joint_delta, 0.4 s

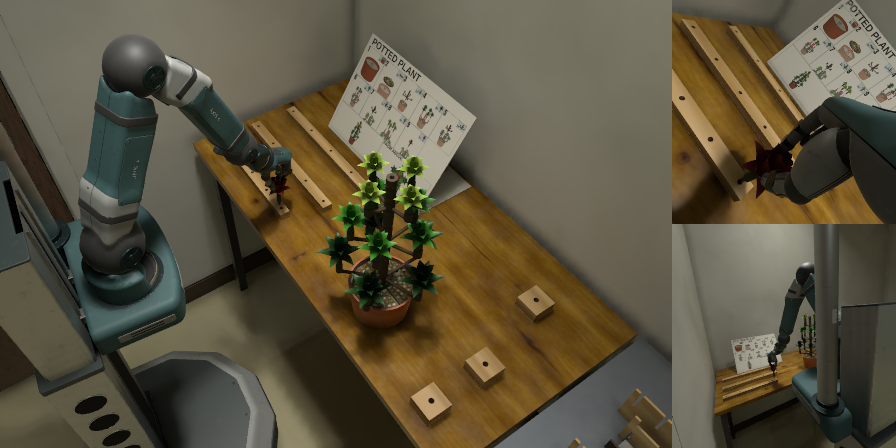R joints -23 20 136 -13 0, 462 186 871, 0 0 -100, 92 39 0, 11, tips 16 28 124, 17 64 125, 7 44 65. Torso joints 598. Base. Camera 104 -806 1976, 29 56 -77, 88 -47 0

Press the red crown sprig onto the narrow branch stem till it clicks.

R508350478671499489t503523492i502476490m500501497 B500500500
